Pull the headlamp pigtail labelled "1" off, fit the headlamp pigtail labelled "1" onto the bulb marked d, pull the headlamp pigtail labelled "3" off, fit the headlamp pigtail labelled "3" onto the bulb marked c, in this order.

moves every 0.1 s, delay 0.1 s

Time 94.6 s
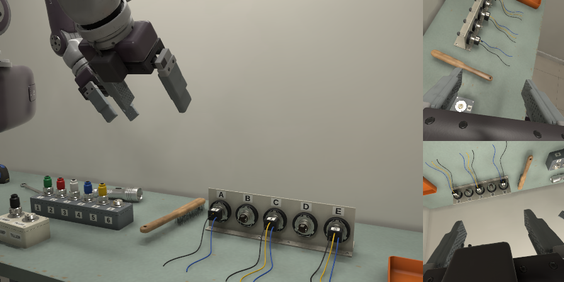C510 R480511395532573560411501546094e446402358 L448526471559576475472490405094e404416470

hold
L500499500
R499502500499497500500
R497505501497493501500
R496508502495489501500
R495512502493484501500
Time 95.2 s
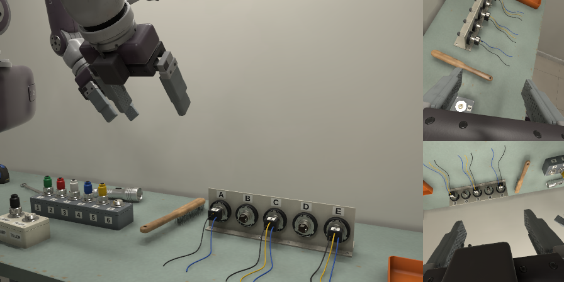C510 R479513396526576560407502538094e448402359 L448526471559576475472490405094e404415470

R494517500491479501500e518505505
R496520497489475500500e521508506
R498523493487472499500e524509508
R503527488485469497500e527512510
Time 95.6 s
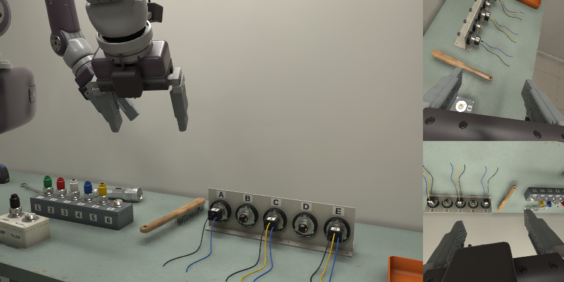C510 R477522395505585552400505502094e458406361 L449526471559576475472490405094e404415469

R510530484483466495500e528515512
R518531482482464492500e528517515
R529533482482461488500e528521517
R540534484483459485500
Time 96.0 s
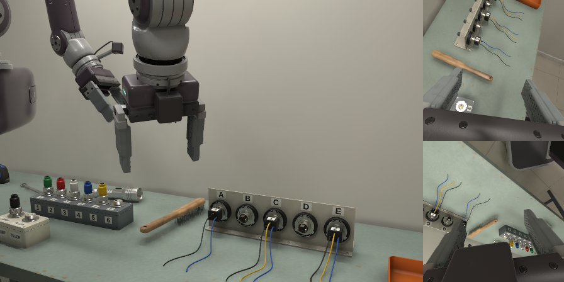C510 R485536388493596528415509448094e471414367 L449526471559576475472490404094e403416469

R549533490484459482500
R556531499486458480500
R561530511489457478500
R561527523492457477500
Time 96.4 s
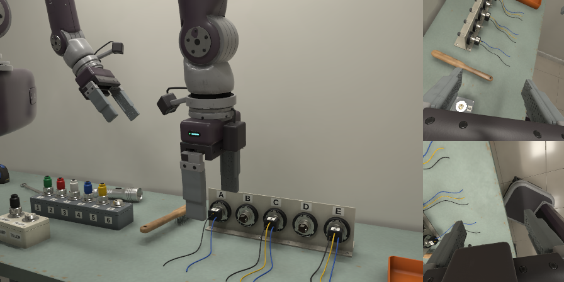C510 R509551388510599508466511407094e483427376 L449526471559577475472490404094e403416469

R556524535495457477500e512536522
R548521545499458478500
R540521557503458479500
R526520559504460481500
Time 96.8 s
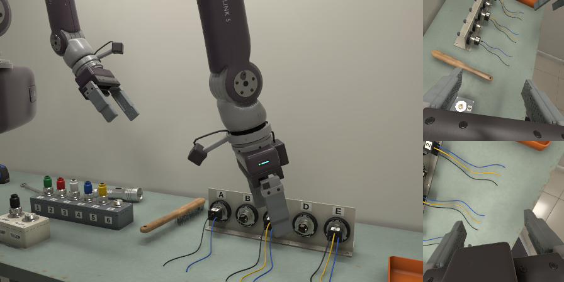C510 R530561406533593518531508405094e488443385 L449526471559577475472490404094e404416469

R514517556505463484500
R503516553506466487500
R494514547507470490500
R490512540507474492500
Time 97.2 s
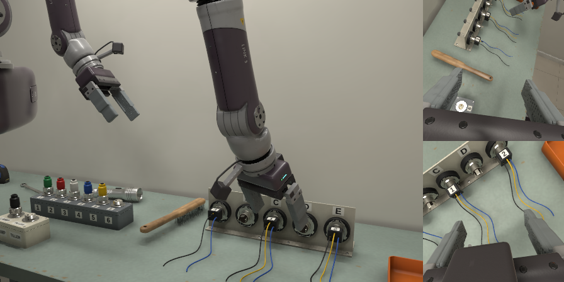C510 R533569430535584542574503433094e490456392 L449526471559577475472490405094e404415469

R488510532505478494500e498522506 Le501500501
R487508524504482496500
R489504517504488497500
R493502509503493498500
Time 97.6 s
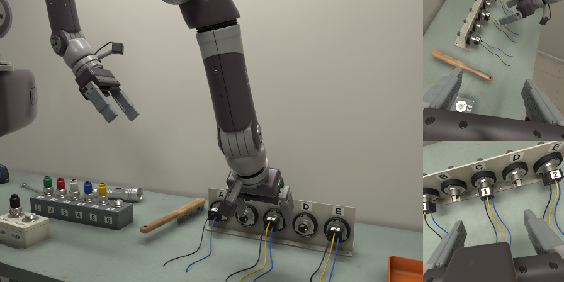C510 R528573441527578556590500456094e489463395 L449526471559577475472490405094e404415470

R497500503501497499500
hold
R499499499
hold
hold
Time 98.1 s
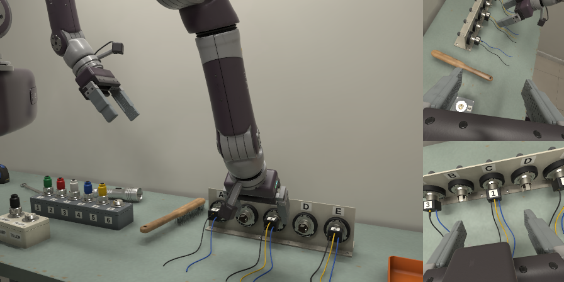C510 R527573442527578557591500458094e489464395 L449526471559576475472490405094e404415470

hold
R499499498
R499498498
hold
R499499499
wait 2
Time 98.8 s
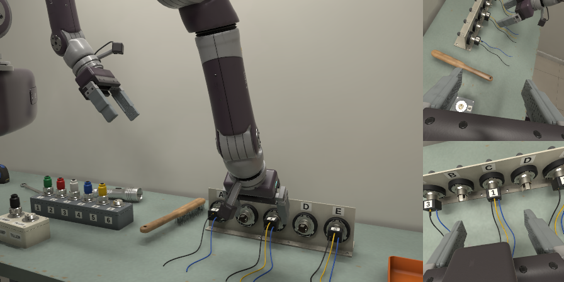C510 R527573442527578557591500458094e489464395 L449526471559577475472490405094e404415470

R502501503500500500460
R505503508500500500460
R508507513501500500464
R511510518
R512514521
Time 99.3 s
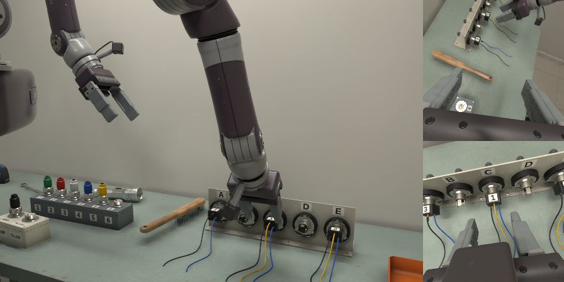C510 R531576448526577558591500458050e490469397 L449526471559577475472490405094e404415470

R511517521501501499500
R509516517
R507512513
R505509509
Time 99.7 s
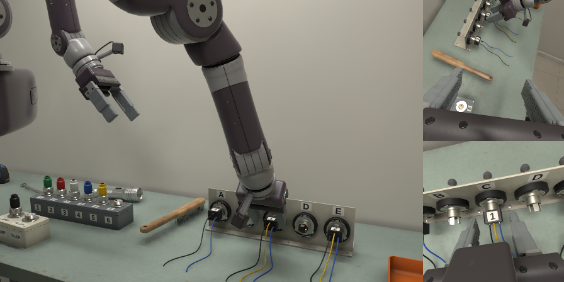C510 R534583455527577558591500458050e490480400 L449526471559577475472490405094e404415470

R503507505
R501504502
hold
R499499500
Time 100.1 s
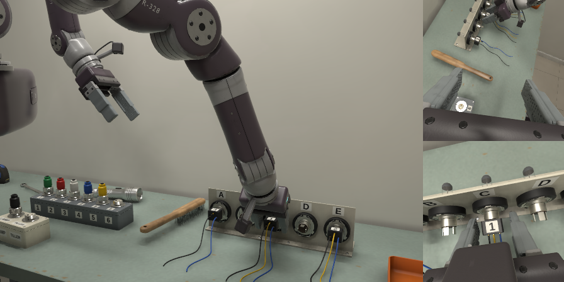C510 R536586457527577558590500457050e489483401 L449526471559577475472490405094e404415470

R499499500500500500460
R499499499500500500460
R499499499500500500460
R500499499500500500490
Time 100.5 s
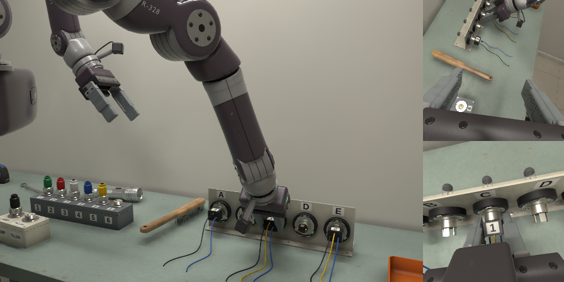C510 R536586458527577558591500458029e489483401 L449526471559576475472490405094e404415470

R500499499500500500490
R500499498500500500490
hold
hold
hold
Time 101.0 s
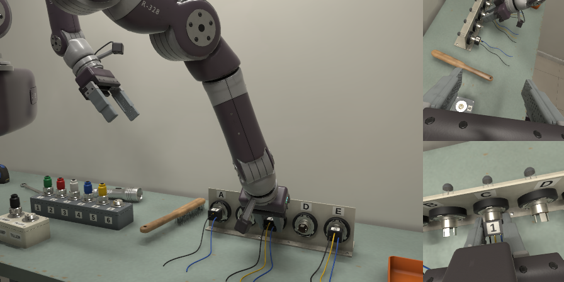C510 R536586458527577558591500458029e489483401 L449526471559576475472490405094e404415470

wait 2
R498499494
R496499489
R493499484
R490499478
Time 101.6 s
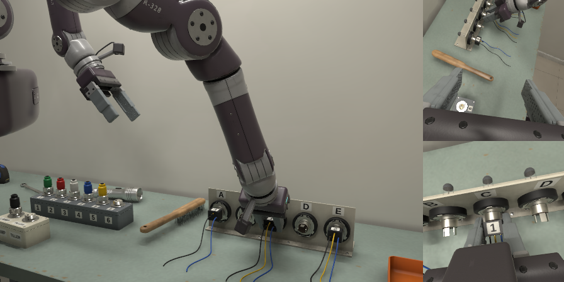C510 R535586457527576559591500458029e489482400 L449527472559576474472490405094e403415470

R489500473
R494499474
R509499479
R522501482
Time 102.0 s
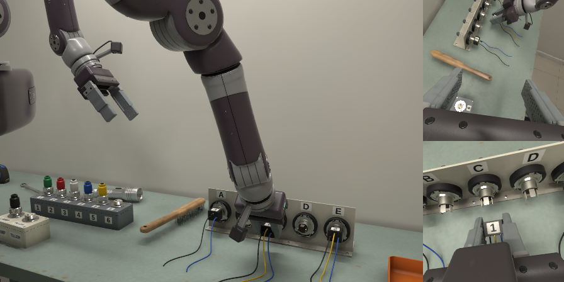C510 R534585446527577558591500457029e491480396 L448526471559576475472490405094e404415469

R532501487
R534499492
R525498499 L498499498
R515498505
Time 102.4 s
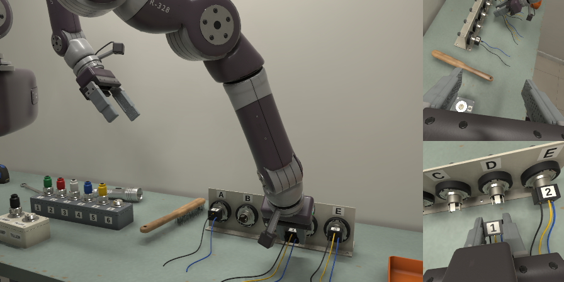C510 R547586443526577558591501458029e496484391 L449526471559577475472490405094e404415470

R506498506
R501498503
hold
hold
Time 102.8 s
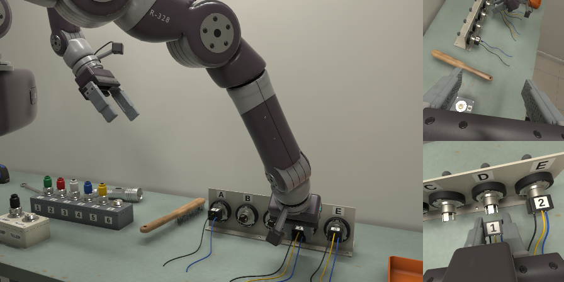C510 R549586445527577558591500457029e496486392 L449526471559576475472490405094e404415470

R501498502
R502497504
R502497505
R502498505
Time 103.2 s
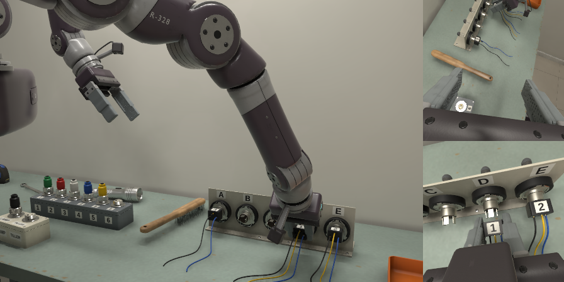C510 R550585447527577558591500458029e496487392 L449526471559577475472490405094e404415470

R502499505
R502499505
R502498504
hold
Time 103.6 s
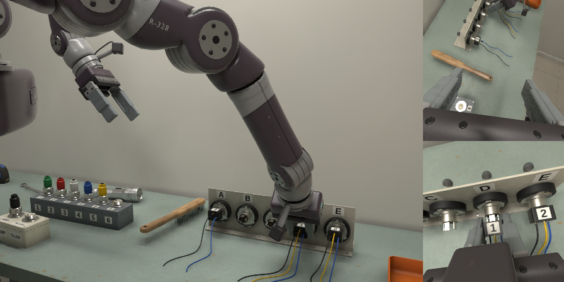C510 R550585448526577558591500458029e495488393 L449526471559577475472490405094e404415470

hold
R503498505
R505498509
R506498512
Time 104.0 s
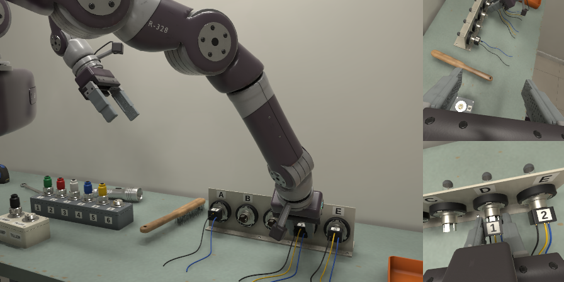C510 R551585449526578557591501458029e495489393 L448526471559576475472490405094e404415470

R508498515
R509498516
R508498515
R505498509
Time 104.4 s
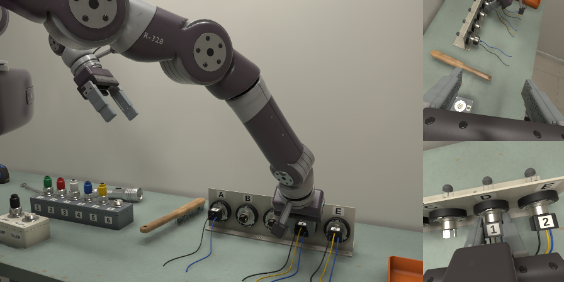C510 R552585451526578557591501458029e494493394 L448526470559576475472491405094e404416470

R503498504
R501498499
R498498496
R497498494
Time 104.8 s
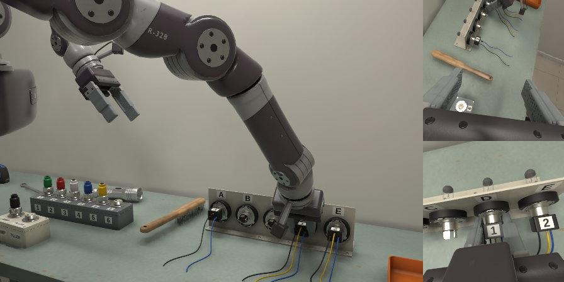C510 R552585451527577558591500458029e495490394 L449526472559577475472490405094e404416470

R496498493
hold
hold
hold
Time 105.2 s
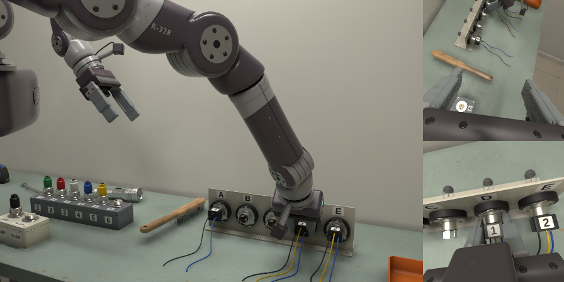C510 R552585451527577558591500458029e495489394 L449526472559576475472490405094e403415470

hold
R497498494
R498498496499500500520
R499498496
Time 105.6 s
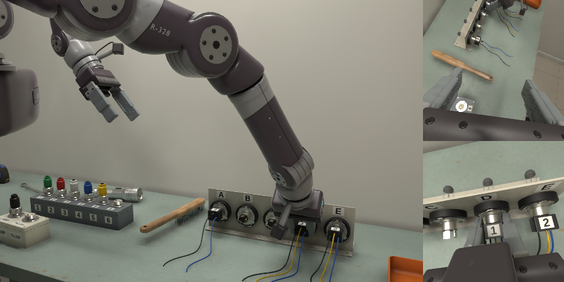C510 R552585451527577558591500458037e495490393 L449526471559576475472490405094e403415469

hold
hold
R499500500
hold
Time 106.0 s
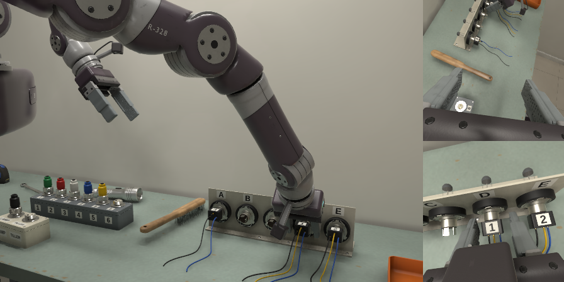C510 R552585450527577558591500458049e495490393 L449526471559577475472490405094e404415470

hold
hold
hold
hold
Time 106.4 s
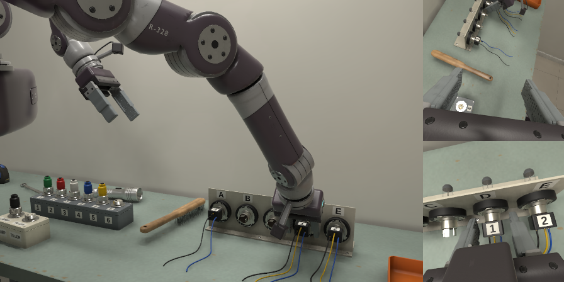C510 R552585450527577558591500458049e495489393 L449526471559576475472490405094e404415470

R497494495
R494487491
R489479487
R482475485
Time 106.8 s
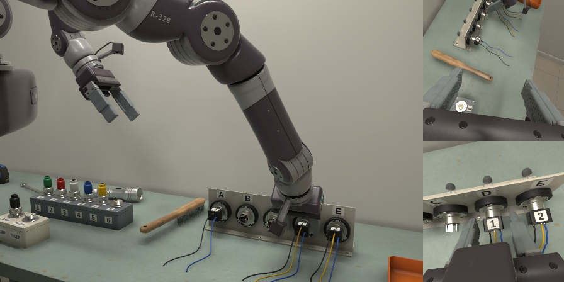C510 R550581447527577558591500457049e496481393 L449526471559577475472490405094e404415470

R473477490500500501500
R464482499
R457488508
R453492514
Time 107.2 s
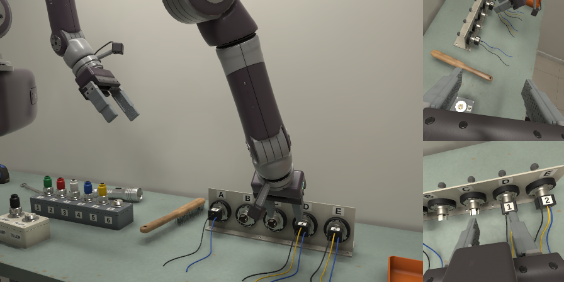C510 R536573446528577558590500457049e493467396 L449526471559577475472490405094e404416470

R452495517
R452498519
R453500521
R456502522e476497526
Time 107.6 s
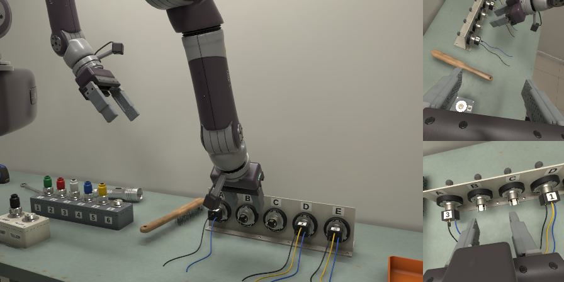C510 R516572455527577557590500457049e482463405 L449526471559577475472490405094e404415470

R461505522
R467510523
R479516522
R492518520501501500500
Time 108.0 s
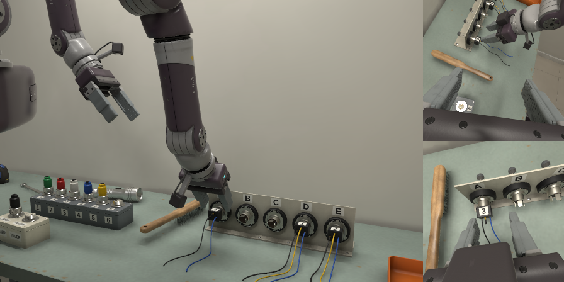C510 R502577465527577557590500457049e473466414 L449526471559576475472490405094e404415470

R499517515
R502512510500500500500
R503505504
hold
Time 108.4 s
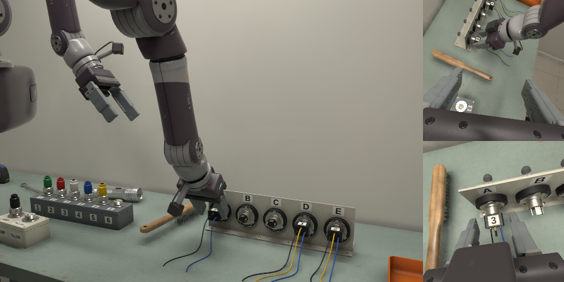C510 R503583470527577557590500457049e472473416 L449526471559577475472490405094e404415470

hold
R500499499
hold
R501502501
R501504502501499500500
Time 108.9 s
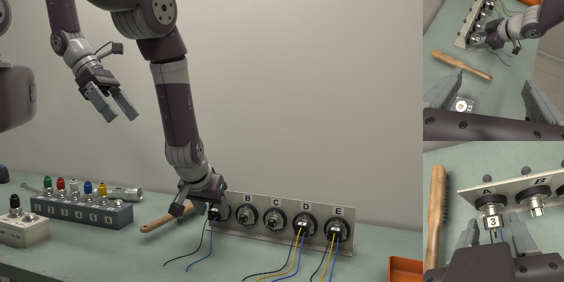C510 R503583471527577557590500456049e472474416 L449526471559576475472490405094e404415470

R501506503
R502506503
hold
hold
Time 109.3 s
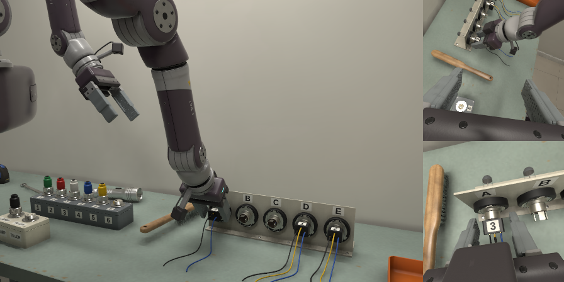C510 R504586472527577558590501457049e472477416 L449526471559576475472490405094e404415470

hold
R499499499500500500460
R499499499500500500460
R500499499501500500460
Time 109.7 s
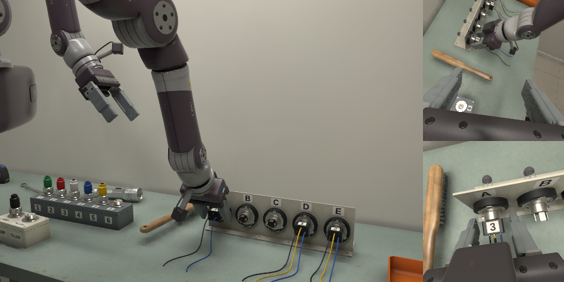C510 R504585472527577558590501457031e472477416 L449526471559576475472490405094e404415470

R500499499501500500490
R500499499500500499490
R500499499500500499490
R500499499500500500500
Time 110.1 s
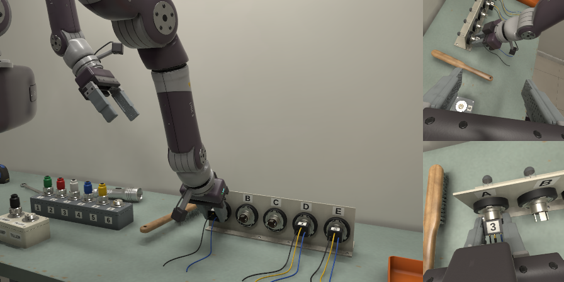C510 R504585472527577558590500457029e472477416 L448526471559576475472490405094e404415470

hold
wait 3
R498499495
R496499490
R493499485
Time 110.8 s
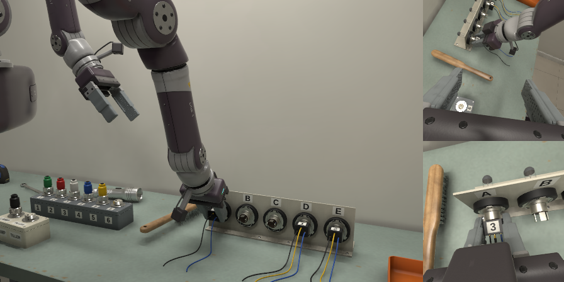C510 R504585472527576559590501457029e472477416 L449526472559576475472490405094e404415470

R491499480
R488499474
R490499472
R503499480
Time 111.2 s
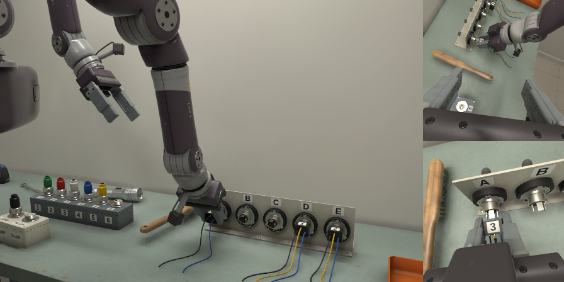C510 R501585465527576558590500457029e473475414 L448526471559576475472490405094e404415470

R515502483
R528502483
R537500480
R542499478
